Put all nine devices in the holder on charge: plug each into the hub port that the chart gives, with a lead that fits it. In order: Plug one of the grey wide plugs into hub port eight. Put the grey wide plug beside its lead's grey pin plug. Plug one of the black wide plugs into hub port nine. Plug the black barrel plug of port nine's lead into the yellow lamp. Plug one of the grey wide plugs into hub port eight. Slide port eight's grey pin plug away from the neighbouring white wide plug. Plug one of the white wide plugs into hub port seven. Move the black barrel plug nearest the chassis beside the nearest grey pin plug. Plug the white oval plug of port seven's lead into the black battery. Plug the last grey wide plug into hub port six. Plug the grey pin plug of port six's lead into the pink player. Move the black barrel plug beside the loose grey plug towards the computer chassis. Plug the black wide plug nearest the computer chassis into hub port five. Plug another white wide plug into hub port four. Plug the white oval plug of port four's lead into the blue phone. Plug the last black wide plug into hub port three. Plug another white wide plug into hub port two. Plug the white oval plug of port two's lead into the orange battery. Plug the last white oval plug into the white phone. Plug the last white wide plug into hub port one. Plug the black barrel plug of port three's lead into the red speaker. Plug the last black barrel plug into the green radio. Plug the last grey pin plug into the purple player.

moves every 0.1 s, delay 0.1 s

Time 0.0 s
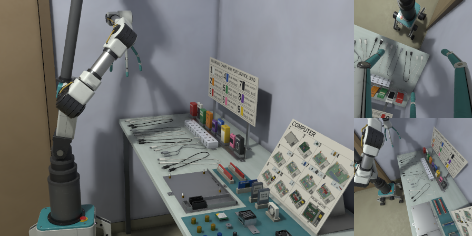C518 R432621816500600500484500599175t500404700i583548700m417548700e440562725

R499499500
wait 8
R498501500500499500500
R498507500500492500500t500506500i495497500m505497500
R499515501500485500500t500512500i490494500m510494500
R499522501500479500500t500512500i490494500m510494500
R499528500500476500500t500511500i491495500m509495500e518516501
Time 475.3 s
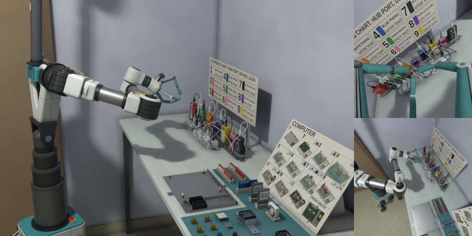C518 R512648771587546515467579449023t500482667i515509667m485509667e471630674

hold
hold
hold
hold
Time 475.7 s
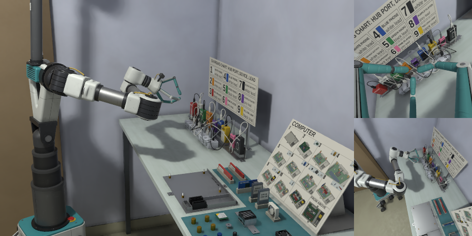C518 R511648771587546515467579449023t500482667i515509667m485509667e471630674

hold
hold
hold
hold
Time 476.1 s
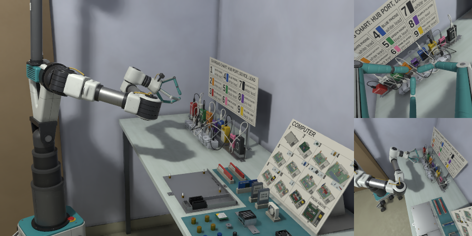C518 R511648771587546515467579449023t500482667i515509667m485509667e471630674

done
